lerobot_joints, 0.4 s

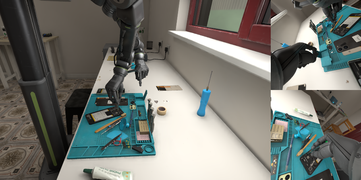R joints 63 37 -133 94 -107 68 34, 274 -289 830, 8 -2 -100, -78 -63 -5, 1, tips 11 32 104, 20 47 106, 5 44 105, -8 34 52, -18 34 47. L joints 58 -2 -120 53 113 -18 -44, 421 -119 842, -6 0 -100, -13 99 1, 0, tips 28 -65 79, 24 -89 104, 5 -33 54, -8 -32 49, -18 -31 46. Torso joints 924. Base. Camera 189 -866 1180, 25 86 -45, 96 -26 2
{"right_j1.pos": 63.3, "right_j2.pos": 37.1, "right_j3.pos": -132.9, "right_j4.pos": 93.8, "right_j5.pos": -107.5, "right_j6.pos": 67.5, "right_j7.pos": 34.0, "right_grip.pos": 1, "right_thumb_x.pos": 11.0, "right_thumb_y.pos": 32.4, "right_thumb_z.pos": 104.5, "right_index_x.pos": 20.5, "right_index_y.pos": 47.3, "right_index_z.pos": 105.7, "right_middle_x.pos": 4.7, "right_middle_y.pos": 44.3, "right_middle_z.pos": 104.5, "right_ring_x.pos": -7.9, "right_ring_y.pos": 33.8, "right_ring_z.pos": 52.1, "right_little_x.pos": -18.2, "right_little_y.pos": 33.6, "right_little_z.pos": 46.9, "left_j1.pos": 58.5, "left_j2.pos": -2.3, "left_j3.pos": -120.2, "left_j4.pos": 53.2, "left_j5.pos": 113.3, "left_j6.pos": -18.2, "left_j7.pos": -44.4, "left_grip.pos": 0, "left_thumb_x.pos": 27.7, "left_thumb_y.pos": -65.2, "left_thumb_z.pos": 79.1, "left_index_x.pos": 23.6, "left_index_y.pos": -89.1, "left_index_z.pos": 104.2, "left_middle_x.pos": 4.6, "left_middle_y.pos": -33.4, "left_middle_z.pos": 53.7, "left_ring_x.pos": -7.9, "left_ring_y.pos": -31.7, "left_ring_z.pos": 49.4, "left_little_x.pos": -18.2, "left_little_y.pos": -31.3, "left_little_z.pos": 46.2, "t1.pos": 924.0, "forward.pos": 0.0, "left.pos": 0.0, "turn_left.pos": 0.0}

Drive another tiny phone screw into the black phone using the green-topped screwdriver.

{"right_j1.pos": 62.8, "right_j2.pos": 36.6, "right_j3.pos": -132.8, "right_j4.pos": 93.0, "right_j5.pos": -107.4, "right_j6.pos": 67.3, "right_j7.pos": 33.9, "right_grip.pos": 0, "right_thumb_x.pos": 12.0, "right_thumb_y.pos": 36.2, "right_thumb_z.pos": 103.5, "right_index_x.pos": 19.5, "right_index_y.pos": 43.7, "right_index_z.pos": 104.7, "right_middle_x.pos": 4.8, "right_middle_y.pos": 44.1, "right_middle_z.pos": 104.5, "right_ring_x.pos": -7.9, "right_ring_y.pos": 33.9, "right_ring_z.pos": 52.0, "right_little_x.pos": -18.0, "right_little_y.pos": 33.7, "right_little_z.pos": 46.8, "left_j1.pos": 58.5, "left_j2.pos": -2.3, "left_j3.pos": -120.2, "left_j4.pos": 53.1, "left_j5.pos": 113.3, "left_j6.pos": -18.2, "left_j7.pos": -44.4, "left_grip.pos": 0, "left_thumb_x.pos": 27.7, "left_thumb_y.pos": -65.3, "left_thumb_z.pos": 78.9, "left_index_x.pos": 24.0, "left_index_y.pos": -92.3, "left_index_z.pos": 102.3, "left_middle_x.pos": 4.6, "left_middle_y.pos": -33.4, "left_middle_z.pos": 53.6, "left_ring_x.pos": -7.9, "left_ring_y.pos": -31.8, "left_ring_z.pos": 49.3, "left_little_x.pos": -18.1, "left_little_y.pos": -31.3, "left_little_z.pos": 46.1, "t1.pos": 924.0, "forward.pos": 0.0, "left.pos": 0.0, "turn_left.pos": 0.0}
